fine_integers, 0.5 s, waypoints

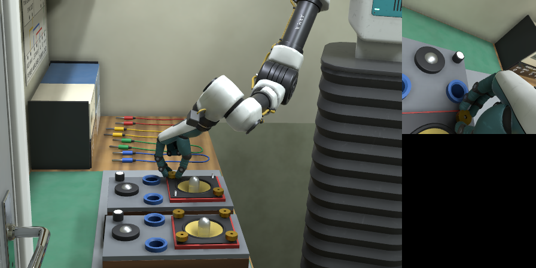R 472 -454 132, 0 -1 -100, -19 -98 1, 14, tips 17 31 124, 24 61 125, 6 61 124, -10 41 61, -21 40 56. Base. Camera 1743 -96 697, -92 -21 -34, -24 97 4
47213,-45402,13199,31215,-3047,-1,1428,1742,3147,12387,2375,6097,12501,620,6053,12438,-1006,4062,6147,-2132,3985,5577,0,0,0

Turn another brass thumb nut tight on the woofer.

47298,-45444,13143,29664,-10377,24,0,1532,4730,11887,2253,5337,12298,615,5499,12215,-999,4190,5736,-2123,4082,5215,-2,-4,-3
